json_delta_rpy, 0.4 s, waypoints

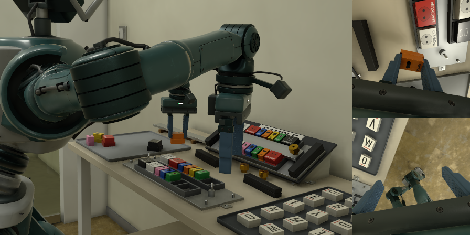R 370 -345 212, 0 0 -100, -52 -86 0, 110. L 428 270 106, -1 2 -100, -100 7 1, 36. Base. Camera 79 -1062 435, 24 95 -19, 97 -24 3

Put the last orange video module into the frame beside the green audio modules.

{"left": {"position": {"x": -36.9, "y": -162.2, "z": 0.0}, "rotation": {"roll": -0.3, "pitch": -0.3, "yaw": 17.4}, "grip": 0.24}, "base": {"forward": -0.1, "left": -0.2, "turn_left": 0.0}}
